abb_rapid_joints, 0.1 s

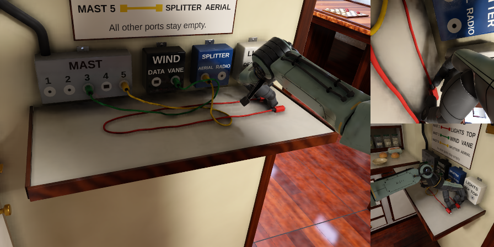R joints 12 15 81 -37 -55 -3, 658 -251 3, -8 -62 -78, 98 -20 5, 11, tips 22 35 128, 23 78 131, 8 52 89, -13 48 80. Torso joints 760. Camera 160 463 415, 65 -55 -52, -62 -79 6
MoveAbsJ [12.0,14.9,80.9,-36.7,-55.0,-2.7], vmax, fine, tool0;
g_MoveTo 11.1;
Set_thumb [21.5,34.8,128.1];
Set_index [23.3,77.8,130.6];
Set_middle [8.3,52.3,89.4];
Set_ring [-13.3,48.2,79.8];
Set_torso [759.8];

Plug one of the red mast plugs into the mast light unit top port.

MoveAbsJ [12.0,15.0,80.4,-36.8,-54.8,-2.5], vmax, fine, tool0;
g_MoveTo 10.7;
Set_thumb [22.4,34.0,128.4];
Set_index [23.3,75.9,130.5];
Set_middle [8.3,52.4,89.6];
Set_ring [-13.3,48.2,79.9];
